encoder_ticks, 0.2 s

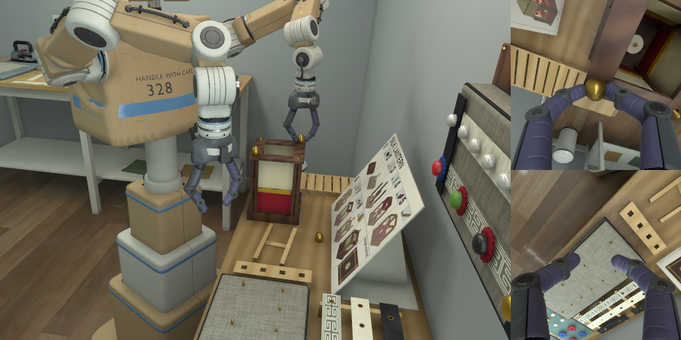R joints 120 13 -131 72 -67 37 72, 481 -237 251, -1 0 -100, 29 96 0, 36, tips 0 -26 146, 0 26 146. L joints 126 30 -125 115 -63 20 -135, 361 247 224, 0 1 -100, -58 -81 -1, 18, tips 0 17 146, 0 -17 146. Torso joints 599. Base. Camera 988 -738 668, -57 70 -43, 77 64 3
3412,2197,561,2864,1283,2474,2872,36,0,-26,146,0,26,146,3478,2388,623,3362,1329,2279,517,18,0,17,146,0,-17,146,599,0,0,2048

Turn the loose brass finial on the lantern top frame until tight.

3411,2197,561,2865,1283,2474,2872,36,0,-27,146,0,26,146,3491,2383,604,3364,1348,2283,207,5,0,18,146,0,-18,146,599,0,0,2048
